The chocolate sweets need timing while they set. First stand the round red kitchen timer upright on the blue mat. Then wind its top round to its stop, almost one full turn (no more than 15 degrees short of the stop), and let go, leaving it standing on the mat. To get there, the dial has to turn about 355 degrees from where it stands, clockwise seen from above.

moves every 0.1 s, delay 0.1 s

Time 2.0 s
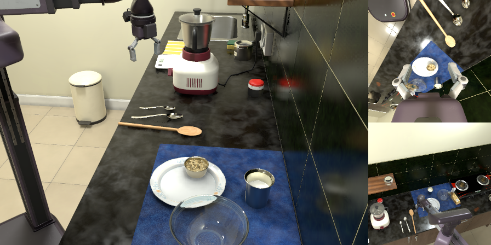C532 R469593494500600499577501563070e445544490

hold
R503500501501503499500
R507500504502508498500
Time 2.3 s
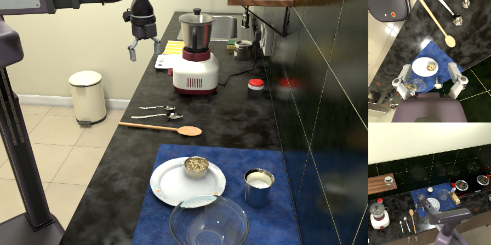C532 R469593494500600500579500562070e445544490

R514500508504516495500
R522499513506526493500
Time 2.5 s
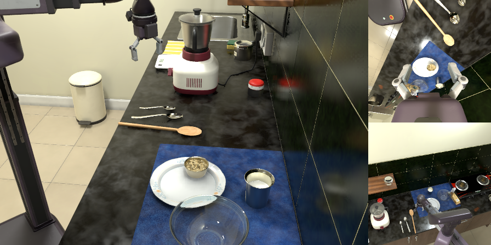C532 R472593496504600502585495552070e446544490

R529498518509534492500
R534496521513540491500
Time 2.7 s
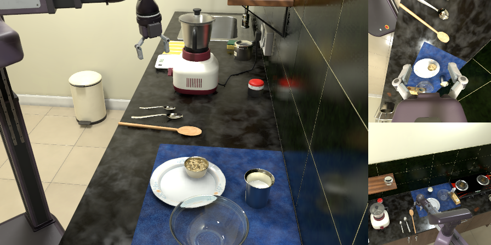C532 R478593500511599507595487529070e449544492

R537494522515543491500
R538492523518545492500
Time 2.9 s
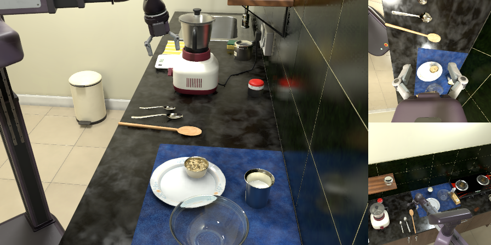C532 R486591504521597512598479495070e452544494

R539491524521544493500
R539489524524543494500
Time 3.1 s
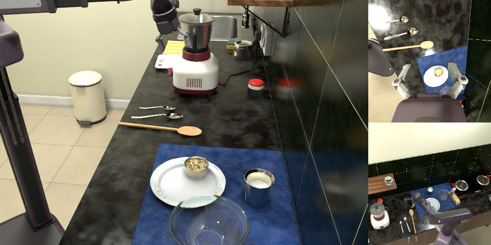C532 R495590510531593518589478460070e456544496

R536488522524540495500
R532488519523534497500
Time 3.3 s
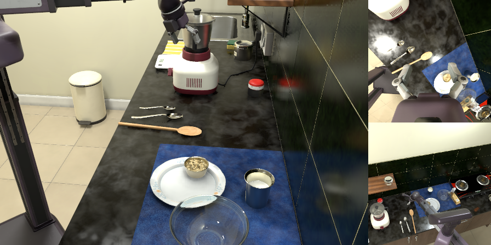C532 R503587515541588523571485432070e459544498

R525490515519526498500
R516493510512517499500
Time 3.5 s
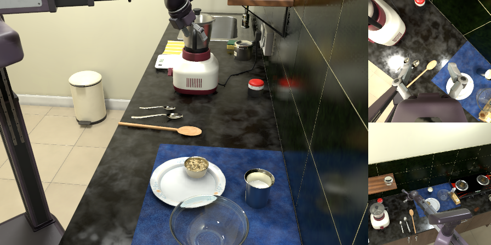C532 R508586518546585526559493419070e461544499

R508496505507509499500
R503498502
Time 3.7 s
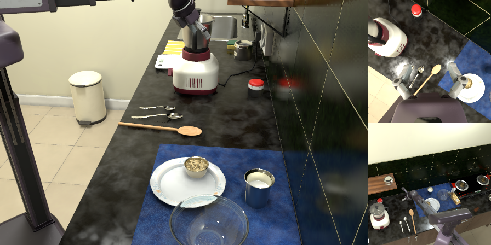C532 R511584520550582528549500413070e463544500

hold
hold
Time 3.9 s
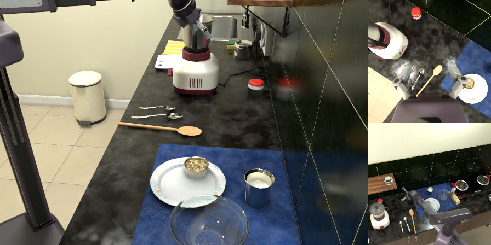C532 R511584520550582528549500413070e463544500

hold
R500503500e500504500
R500508500e500509500
R500513500e500513500
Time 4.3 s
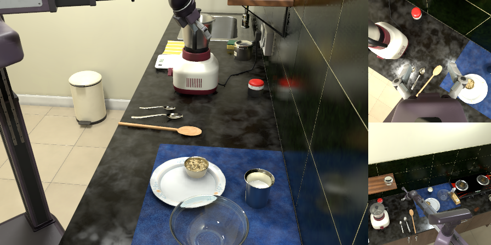C532 R511585520550582528549500413070e463546500

R500517500e500517500
R500520499e500520500
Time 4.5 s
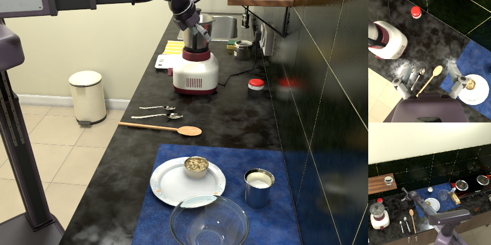C532 R511588520550582528549500413070e463549500

R500524499e501521500
R500527500e502522501
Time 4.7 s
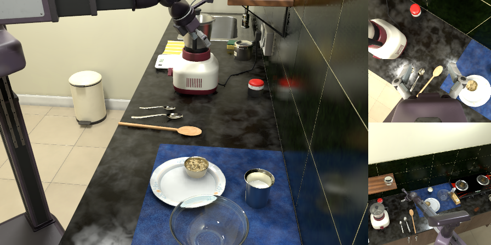C532 R511593520550582528549500413070e463554500

R500528500e502522502
R500527500e502522501
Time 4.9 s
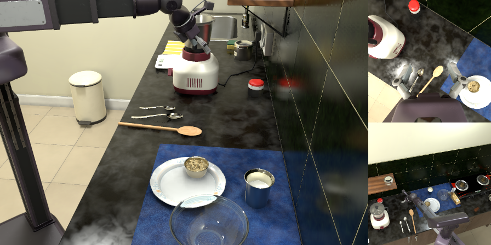C532 R511598520549583528549500413070e463559501

R500527500e501522500
R500527500e501522500
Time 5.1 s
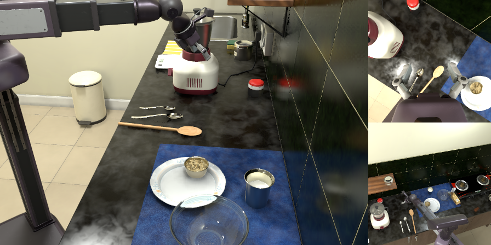C532 R511603520549583527549500413070e463564501

R500526500e500521500
R500526500e500522500
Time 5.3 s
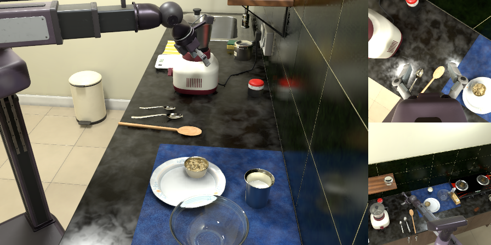C532 R511609520549583527549500413070e463569501

R500525500e500521500
R500526499e500522500
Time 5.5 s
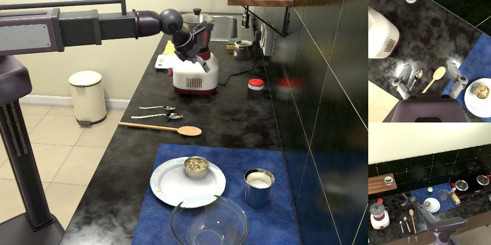C532 R511613520549583527549500413070e463574501

R500526499e500522500
R500526500e501522500
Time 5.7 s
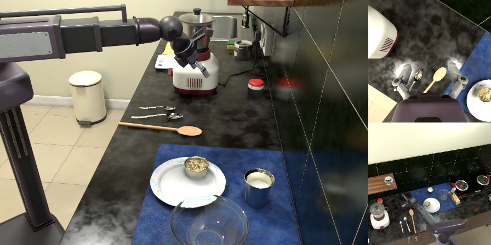C532 R511618520549583527549500413070e463579501

R500526500e500522500
R500526500e500522500
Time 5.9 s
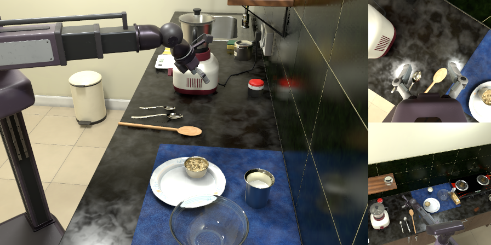C532 R511623520549583527549500413070e463584501

R500527500e501522500
R500527500e501522500
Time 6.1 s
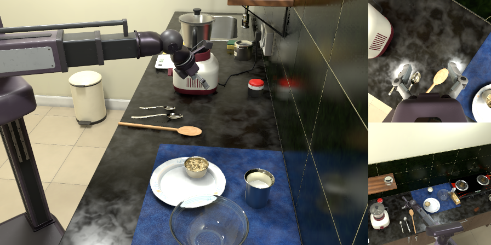C532 R511628520549583527549500413070e463589501

R500526500e500522500
R500526500e500522500
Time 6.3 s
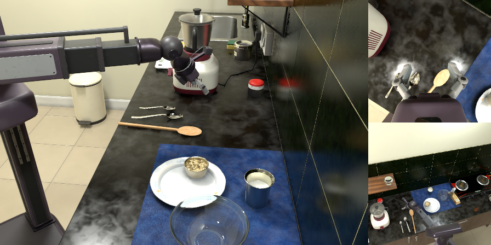C532 R511633520549583527549500413070e463594501

R500526500e500522500
R500527500e501522500
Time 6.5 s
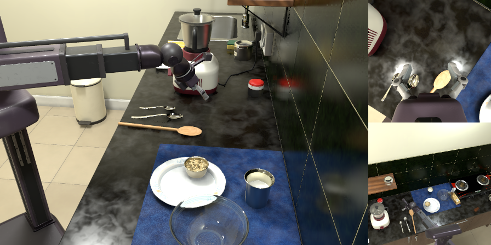C532 R511637520549583527549500413070e463597501

R500526499e501522500
R500526499e500522500
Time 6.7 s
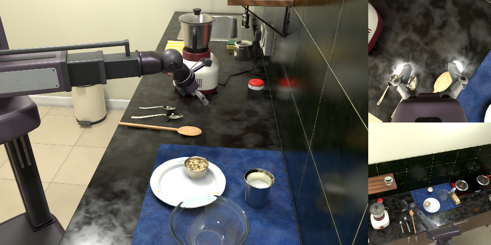C532 R511643520549583527549500413070e463604501

R500526500e500522500
R500524500e500521500
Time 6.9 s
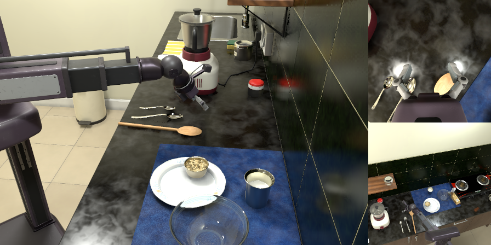C532 R511648519549583527549500413070e463609501

R500520500e498522499
R500515500e498516499
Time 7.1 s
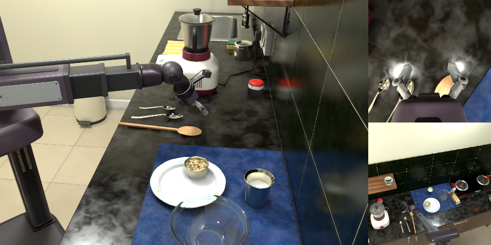C532 R511653520549582528549500413070e463614500

R500509500e500509500
hold
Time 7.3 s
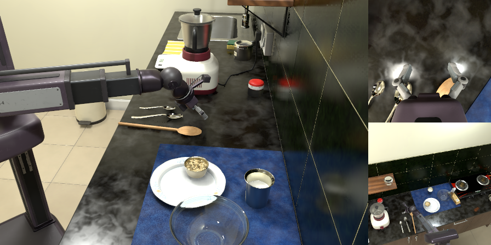C532 R511656520550582528549500413070e463617500

hold
R504500503
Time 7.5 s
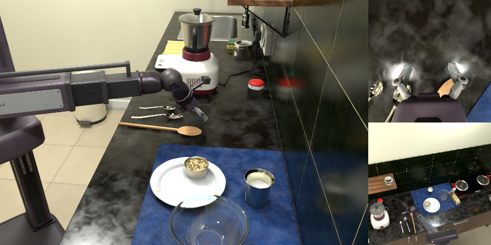C532 R511657520550582528549500413070e463617500

R510500508
R518500515500499500500
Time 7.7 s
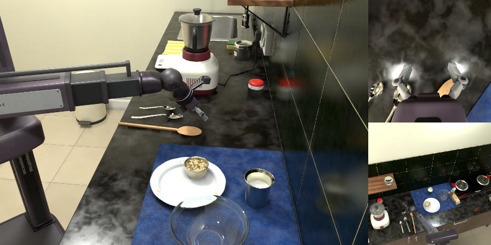C532 R511657520550582528549500413070e463617501

R525500522500498499500
R532500529500498499500
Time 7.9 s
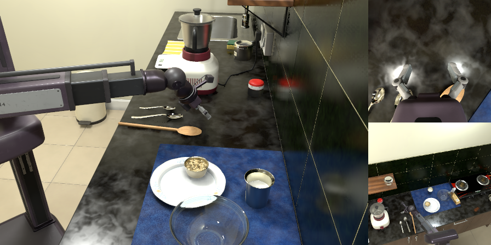C532 R516657524550582529550500413070e470617506

R536500533500497500500
R537499533500497500500
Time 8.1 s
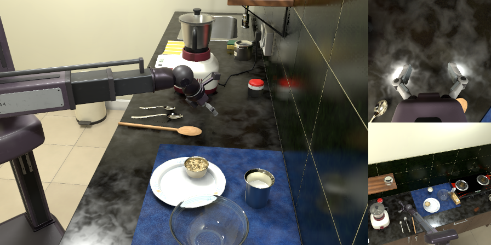C532 R524657531550582529551500414070e478617512

R536499533501497499500
R534498533501497499500
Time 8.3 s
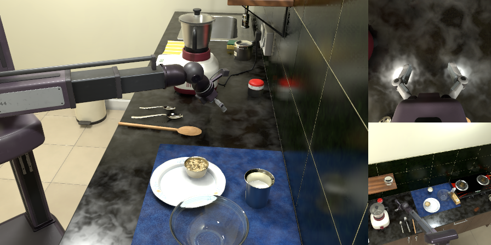C532 R532657539549581531553500415070e487617518

R533499532500497500500
R531499532500497500500
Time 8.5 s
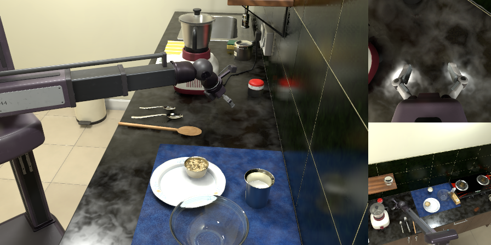C532 R538656544549581532555500416070e490617521

R529499532501497499500
R527499530501497499500
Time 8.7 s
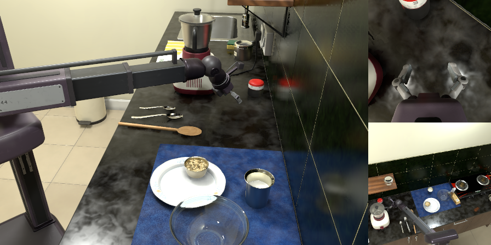C532 R546656553548581533557500418070e501617531

R526499528
R521499525500498500500
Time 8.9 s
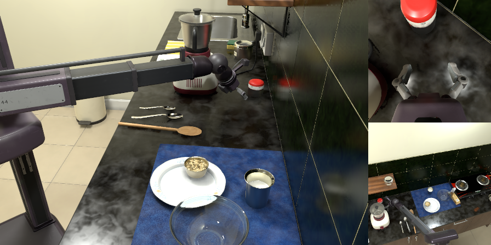C532 R552656560548581535559500419070e507617536

R516499520500498500500
R511499513501498500500
